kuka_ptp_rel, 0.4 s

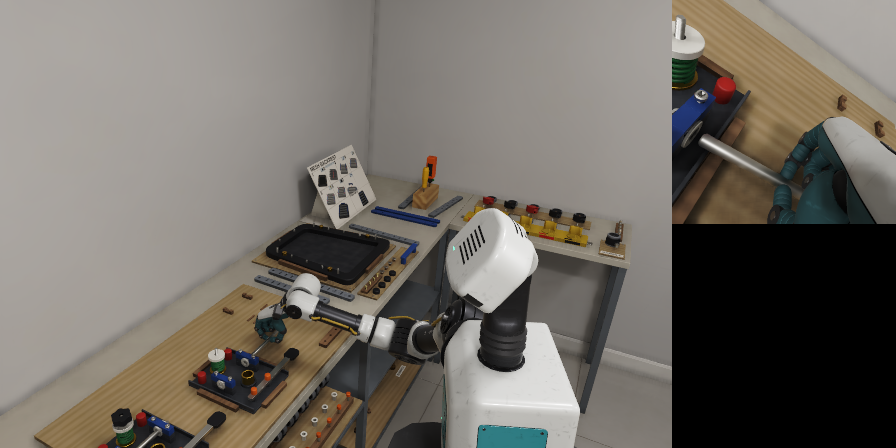R joints 22 44 83 36 -66 18, 532 -532 831, 3 8 -100, 93 -36 0, 0, tips 17 36 106, 19 55 108, 6 45 63, -10 43 56, -22 42 51. Torso joints 300. Base. Camera 183 653 1773, 12 -90 -42, -99 -14 2

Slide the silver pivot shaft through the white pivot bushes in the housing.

PTP_REL {A1 0.45, A2 -1.30, A3 0.53, A4 -1.48, A5 -0.79, A6 0.40}
